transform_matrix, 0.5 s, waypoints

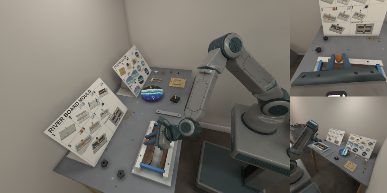R 568 374 122, 78 23 -58, 27 -96 -1, 23. Base. Camera 384 656 704, 38 -65 -66, -90 -43 -9
matrix: 0.562 0.270 0.782 0.568 0.148 -0.963 0.226 0.374 0.814 -0.011 -0.581 0.122; gripper: 0.023
base: 0.000 0.000 0.000

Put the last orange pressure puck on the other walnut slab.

matrix: 0.583 0.125 0.803 0.486 0.064 -0.992 0.108 0.334 0.810 -0.012 -0.586 0.087; gripper: 0.000
